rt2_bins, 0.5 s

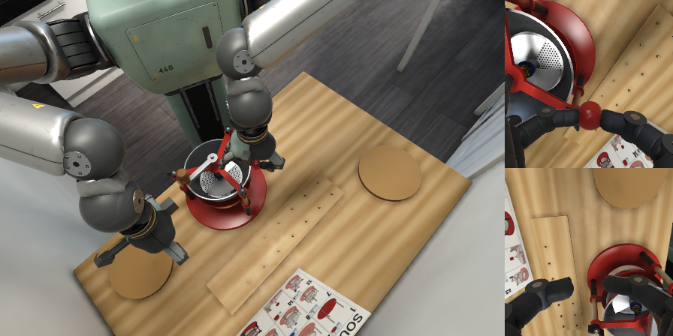R 515 -169 286, 0 0 -100, -92 -38 0, 26, tips 0 -23 129, 23 103 129, 0 21 131, -23 102 129. L 413 59 252, -1 -1 -100, 63 77 -2, 16, tips 0 18 128, 23 -81 144, 0 -15 130, -23 -79 145. Base. Camera 708 -19 873, -42 10 -90, 37 93 -7

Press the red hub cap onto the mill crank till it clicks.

0 128 127 128 128 128 128 202 128 128 128 128 128 128 128 128 128 128 128 128 76 68 141 127 130 128 253 128 127 129 128 128 128 128 129 127 128 128 128 128 128 128
